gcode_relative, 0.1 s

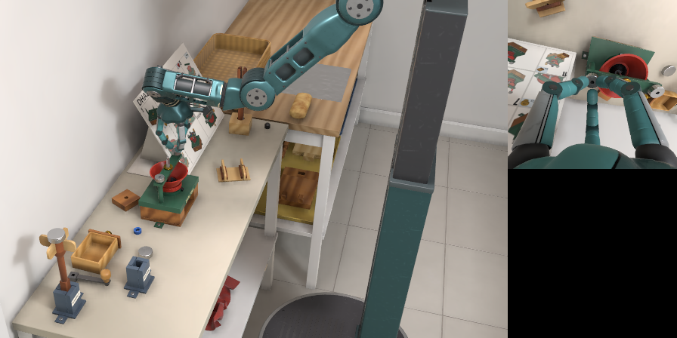R 539 15 178, 0 0 -100, 31 95 0, 14, tips 0 -16 153, 13 8 153, -13 7 153. Base. Camera -31 1494 1229, 18 -79 -58, -97 -25 4

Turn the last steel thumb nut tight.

G91 G1 X-0.1 Y0.9 Z-0.7 A0.1 B0.0 C-0.3 S14.3
